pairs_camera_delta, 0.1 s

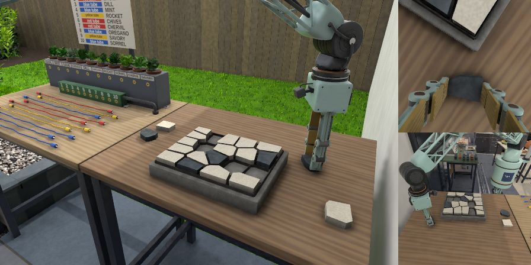R 344 71 827, 2 90 44, 12 -44 89, 62. Camera 472, -2 -90 -44

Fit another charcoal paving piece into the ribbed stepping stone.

position x=-6 y=-19 z=-7 rotation rx=+0.0 ry=+0.2 rz=+0.1 grip=-9
